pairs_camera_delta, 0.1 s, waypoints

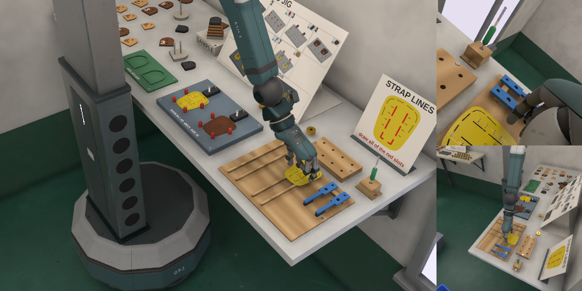R 219 64 1367, 7 71 70, 61 53 -59, 42, tips 15 7 125, 15 83 125, 6 44 73. Base. Camera 1823, 2 -74 -67

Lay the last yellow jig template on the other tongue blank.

position x=+0 y=+0 z=+0 rotation rx=-0.1 ry=-0.2 rz=+0.2 grip=+10 thumb thumb_x=+0 thumb_y=-7 thumb_z=+0 index index_x=+0 index_y=+10 index_z=+1 middle middle_x=+0 middle_y=+0 middle_z=+1 | base forward=+1 left=+0 turn_left=+0.0
